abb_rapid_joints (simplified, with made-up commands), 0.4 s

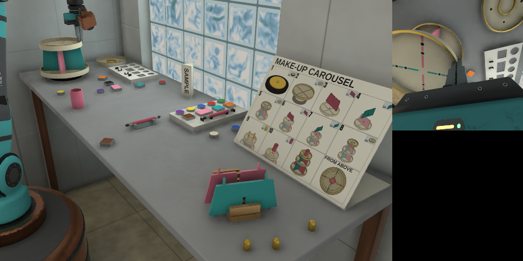R joints -23 12 89 0 79 136, 724 284 163, 0 0 -100, 92 -39 0, 1. Base. Camera -443 -1094 516, 76 48 -43, 54 -84 0
MoveAbsJ [-23.1,12.4,88.7,0.2,78.8,136.2], v10, fine, tool0;
g_MoveTo 1.2;
Set_base [0.0,0.0,0.0];

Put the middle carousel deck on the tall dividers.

MoveAbsJ [-23.1,12.4,89.1,0.4,78.5,136.2], v10, fine, tool0;
g_MoveTo 0.3;
Set_base [0.0,-0.1,0.0];
